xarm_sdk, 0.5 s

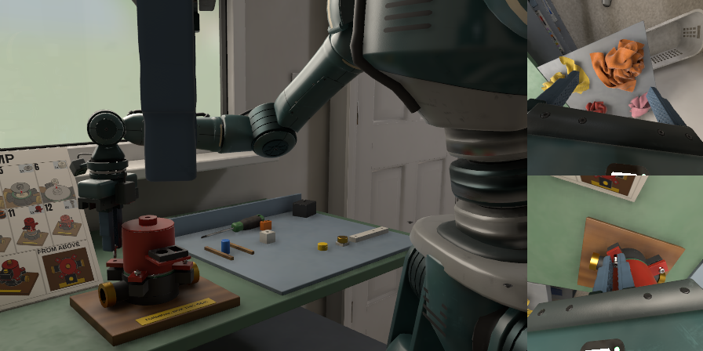R 494 -369 112, 0 0 -100, -47 -88 0, 10. L 345 282 365, 0 0 -100, 0 100 0, 110. Base. Camera 333 563 393, -12 -98 -17, -99 12 0
right.set_servo_cartesian([494.1, -369.3, 112.2, -179.9, 0.2, -28.1])
right.set_gripper_position(75)
left.set_servo_cartesian([345.2, 282.3, 364.8, -180.0, 0.0, -180.0])
left.set_gripper_position(850)
base.move(0.0, 0.0, 0.0)

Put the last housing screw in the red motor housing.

right.set_servo_cartesian([494.7, -370.5, 101.1, -179.9, 0.2, -28.2])
right.set_gripper_position(53)
base.move(-0.1, -0.2, 0.0)
